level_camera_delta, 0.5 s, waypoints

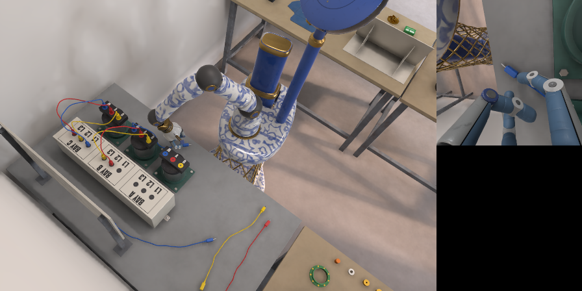R -58 1432 809, 41 91 9, -89 42 -18, 34, tips 0 29 102, 20 12 146, -20 11 147. Base. Camera 1488, 7 87 48, 100 -8 0

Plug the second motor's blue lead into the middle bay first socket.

R513538501499500501499t500500500i500500500m500500500 B500500500
